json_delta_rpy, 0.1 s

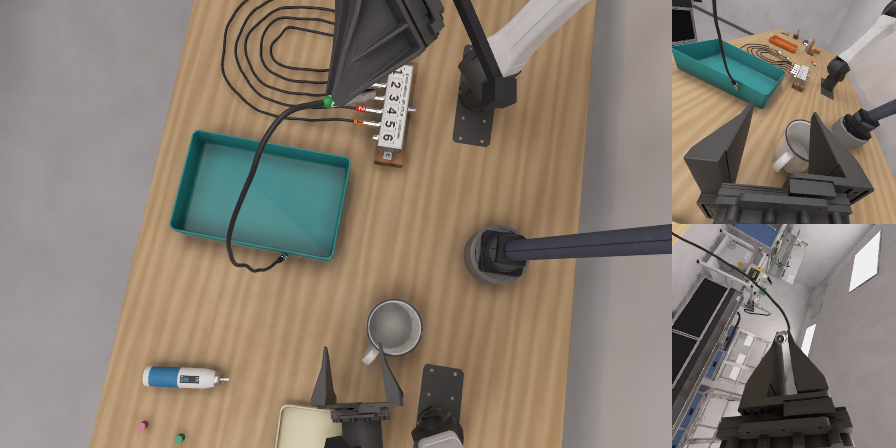R 279 -44 1271, 65 76 -5, -43 42 80, 10. L 224 190 946, 22 -96 -17, -96 -24 14, 75. Camera 256 123 1628, 3 -16 -99, -99 -16 -1

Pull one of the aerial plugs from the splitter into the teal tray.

{"right": {"position": {"x": -2.2, "y": 1.1, "z": 13.3}, "rotation": {"roll": 2.0, "pitch": -0.8, "yaw": 0.9}, "grip": 0.00}}
